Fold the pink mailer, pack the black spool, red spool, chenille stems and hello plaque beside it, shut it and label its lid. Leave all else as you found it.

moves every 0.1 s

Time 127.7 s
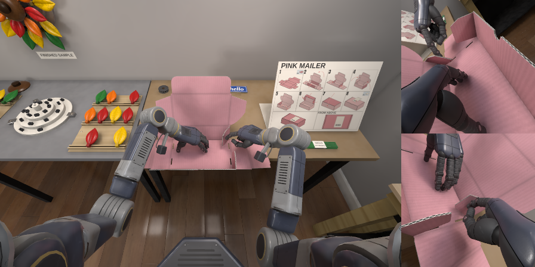C552 R538649349492599509434487574000t533578594i530609621m505540564r491538559l478538554e549634259 L489656348501600508400502495096t515510623i521394624m504393625r487394622l472396602e440627277 E500552

R477503503493514495500 Lt500498500
R479505506494514496500i500501500
R482506507496513497500
R487505506497510498500i499501500
R494503503
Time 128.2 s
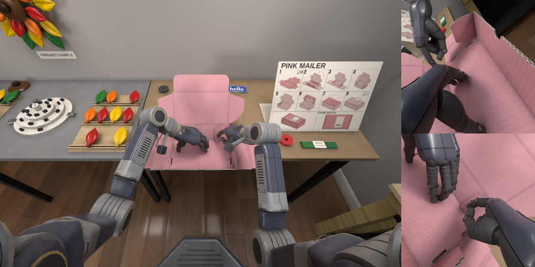C552 R528651351500600500454500589000t533578594i530611621m505540564r491538559l478538554e547634260 L490656348501600508400502495096t515509623i521394624m504393625r487394622l472396602e440627277 E500552

R499500501500502500500 Lt501499500
hold
R501500499500500500500
hold
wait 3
Ri499500499 Lm500504500
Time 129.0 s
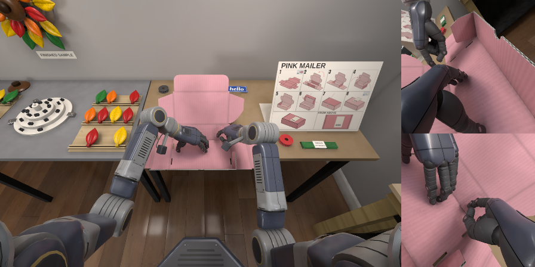C552 R528651351500600500455500589000t533578594i529611621m505540564r491538559l478538554e547634260 L490656348501600508400502495096t515509623i521394624m504393625r487394622l472396602e440627277 E500552

R501500500
Ri499499500
Lm500504501
Ri500499501
Lm500504502
hold
R500500499
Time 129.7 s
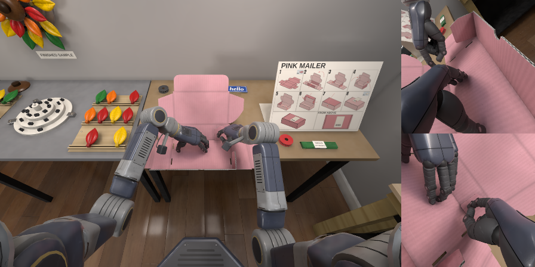C552 R528651351500600500455500589000t533578594i529609622m505540564r491538559l478538554e547634260 L490656348501600508400501495096t515509623i521394624m504393625r487394622l472396602e440627277 E500552

R508495493501497501500
R518489486502493501500 Lm500505502
R529485484504491502500
R536484486506490504500
R535491481509494506500
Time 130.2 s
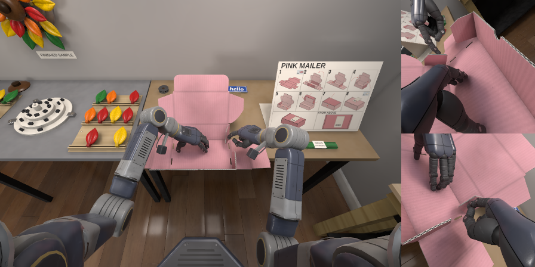C552 R541645345494600508444490582000t533578594i529609622m505540564r491538559l478538554e549634257 L490656348501600508400502495096t516509623i521394624m504394626r487394622l472396602e440627277 E500552

R530500472512501507500
R526506466514506508500
R523508465514508508500 Lm500504501
R519512465514508508500e504487429
R515516464514508508500 Lm501504501
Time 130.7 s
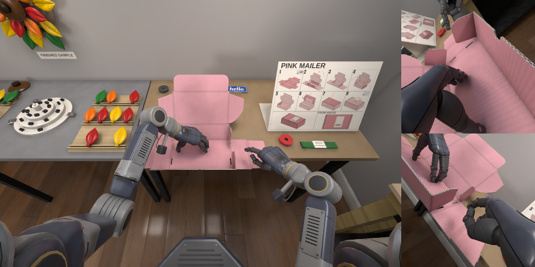C552 R554649328482592535457461581000t533578594i529609622m505540564r491538559l478538554e552633225 L490656348501600508400502495096t516509623i521394624m504394625r487394622l472396602e440627278 E500552

R509522463514508507500
R503529462515509507500 L499505499
R501535464514509506500e479471458
R500538469512508505500e471483481
R499537485510506504500e476498502
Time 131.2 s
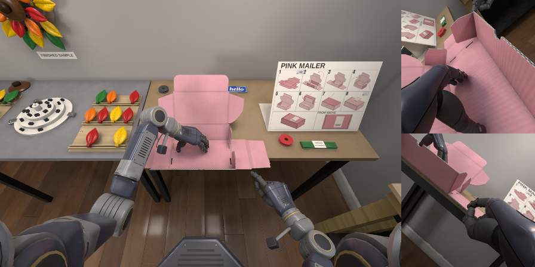C552 R556666311480578559475438574000t533578594i529609622m505540564r491538559l478538554e544618198 L490656349501600508400502495096t516509623i521394624m504394625r487394622l472396602e440627278 E500552

R498537501507503502500e488510516
R497535511505501501500e496515522
R497530515504501501500e500515523
R497517520
R497503524
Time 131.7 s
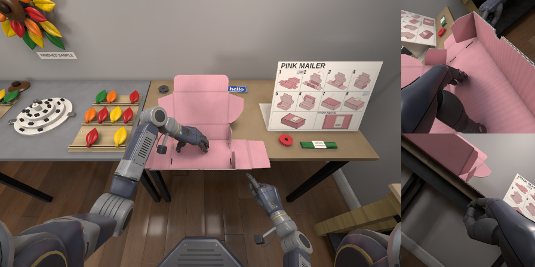C552 R555681319480573565479432570000t533578594i529609622m505540564r491538559l478538554e541625208 L490656349501600508400502495096t516509623i521394624m504394625r487394622l472396602e440627278 E500552

R500489522499498499500
R502479515497496498500
R504471508495494498500 Lt499499500
R505468504493492498500 Lm500503500
R502467504493489497500i500501499
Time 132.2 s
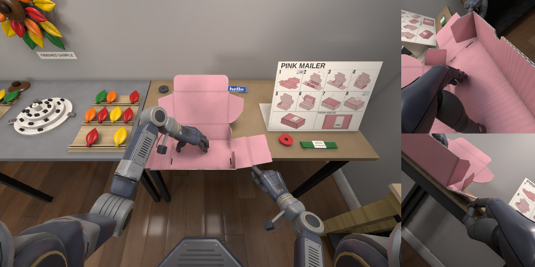C552 R556668325476579556468439573000t533578594i529608622m505540564r491538559l478538554e547627211 L490656349501600508400502495096t516509623i521394624m504394625r487394622l472396602e440627278 E500552

R499469506492486496500i500502499
R497472507491485496500i500503499
R495475507491485495500
R493479507492485495500i500503499 Lm502503502
R492483508493484495500
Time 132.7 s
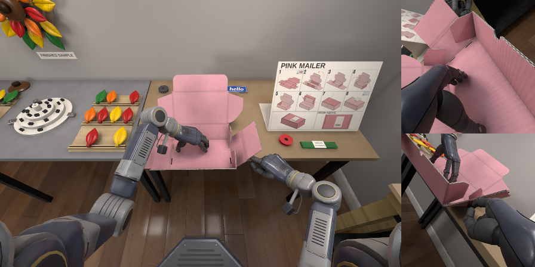C552 R553655328471589536443454568000t533578594i528610622m505540564r491538559l478538554e551633225 L489656349501600508400501495096t516509623i521394624m503394625r487394622l472396602e440627278 E500552

R490485510494483495500
R489487511495483496500
R489489511495483496500
R490492511496484495500i501503499
R496497504499494498500
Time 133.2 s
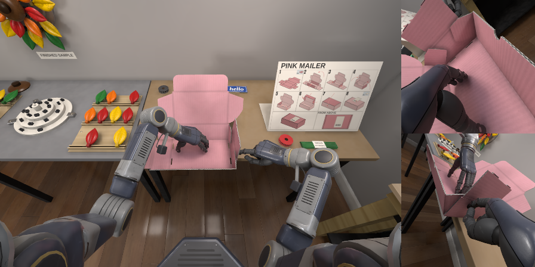C552 R548649333471594520422465551000t533578594i528609622m505540564r491538559l478538554e549635250 L489656348501600508400502495096t516509623i521394624m504394625r487394622l472396602e440627277 E500552

R505503493502507502500i501504498
R511507484504515505500
R512506479504517505500
R510501471504516504500i501501499
R509494462505515504500i501500500e504483431
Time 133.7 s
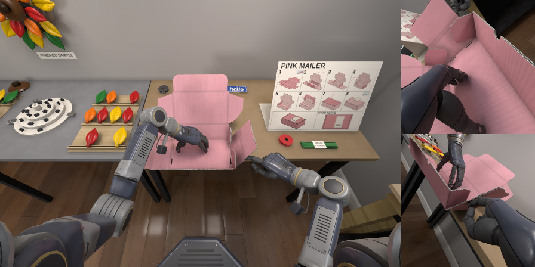C552 R554651322471590533441456567000t533578594i529612620m505540564r491538559l478538554e551634229 L489656348501600508400502495096t515509623i521394624m504394625r487394622l472396602e440627277 E500552

R502478468501510500500e503486453
R493461483495503496500e503498492
R489455494491500494500i500498501e502508523
R490457498491499493500e500512541 Lm502503501
R492465498493499494500
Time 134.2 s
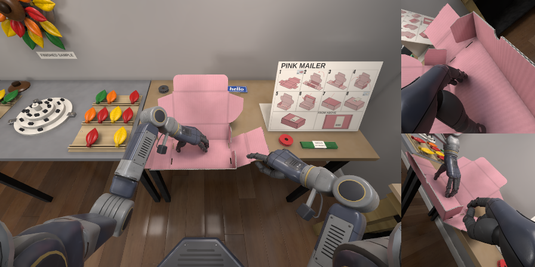C552 R551631315481595526441468574000t533578594i529610621m505540564r491538559l478538554e552633225 L490656349501600508400502495096t516509623i521394624m504394625r487394622l472396602e440627278 E500552

R494474498494499496500 Lm502503501
R496485498
R499494499
R500499499
hold
hold
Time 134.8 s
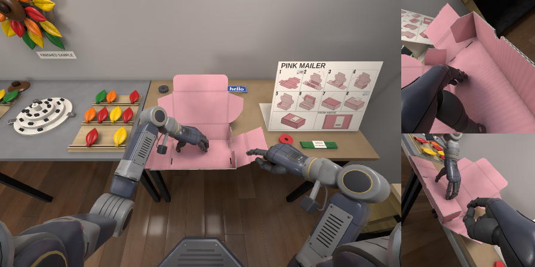C552 R550625314483596522440472575000t533578594i529610621m505540564r491538559l478538554e551635237 L490656349501600508400502495096t516509623i521394624m504394625r487394622l472396602e440627278 E500552

hold
hold
R499499499
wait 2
Lm501503501
R500500500t500499502i499500500
Rt499486515i498499501m500498510
Rt494459529i497497502m500508537r500501502l501500501
Rt488432529i496495503m500536556r500501504l501501503
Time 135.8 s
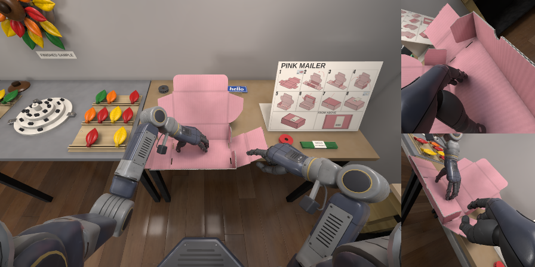C552 R550625314483596522440472575004t530555616i527608622m504540588r491538560l478538555e551635237 L490656349501600508400502495096t516509623i521394624m504394625r487394622l472396602e440627278 E500552

Rt487432517m502559549r500501504l501500502
Rt487445501i498498501m501554524r500502506l500501504
Rm500536505l500501503
Rm500516499
hold
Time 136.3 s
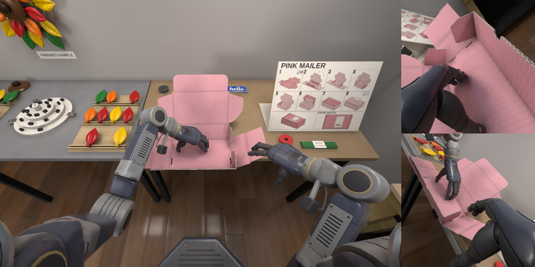C552 R550625314483596522440472575096t516489623i524606624m506605625r491540566l479539559e551635237 L490656349501600508400502495096t516509623i521394624m504394625r487394622l472396602e440627278 E500552

hold
Rm500501500
hold
hold
hold
hold
hold
hold
hold
hold
hold
hold
hold
hold
hold
Lt499499500
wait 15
Lm502504501
hold
hold
hold
hold
hold
hold
hold
hold
hold
hold
hold
hold
hold
Le494498502
Le488496504
Le486495505
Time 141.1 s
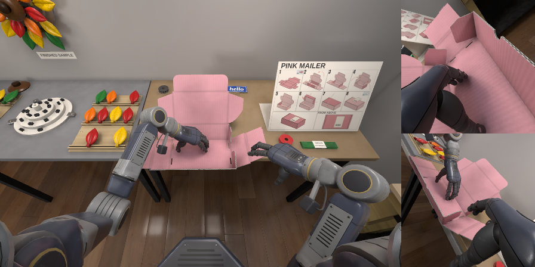C552 R550625314483596522440472575096t515488623i524606624m506606625r491540566l479539559e551635237 L490656349501600508400502495096t515509622i521394624m504394625r487394622l472396602e438626278 E500552

Lm501503501e486495505
L499504498e486495505
L499493498e490494507
R499499500 L499479498e494493509
R491499506499494498500 L500465499t500503501m500500501
